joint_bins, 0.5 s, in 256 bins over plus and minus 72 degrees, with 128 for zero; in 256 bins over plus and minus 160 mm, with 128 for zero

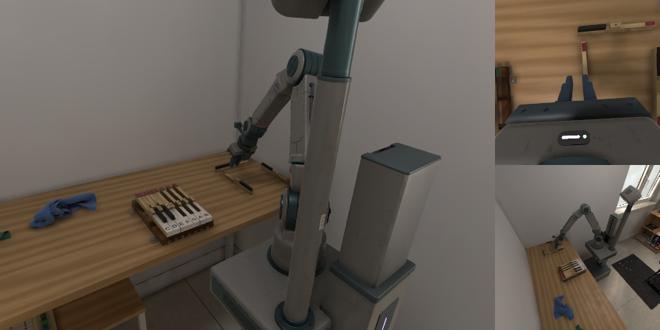R joints 43 27 26 117 2 10 -25, 585 -164 112, 52 0 -85, -1 -100 -1, 18. Torso joints 450. Base. Camera -376 561 649, 70 -58 -41, -62 -78 5

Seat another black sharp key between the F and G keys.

131 135 128 126 126 125 125 42 128 128 128 128
